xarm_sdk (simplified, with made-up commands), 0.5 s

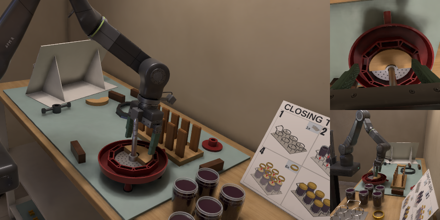R 489 -275 109, -16 0 -99, 0 -100 0, 110. Base. Camera -44 -929 600, 63 66 -40, 75 -66 10
arm.set_servo_cartesian([489.4, -275.5, 109.2, 179.9, 9.0, -0.3])
arm.set_gripper_position(850)
base.move(0.0, 0.0, 0.0)

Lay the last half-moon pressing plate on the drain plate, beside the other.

arm.set_servo_cartesian([522.6, -163.0, 110.2, 179.8, 7.4, -17.9])
base.move(-0.2, 0.0, 0.0)
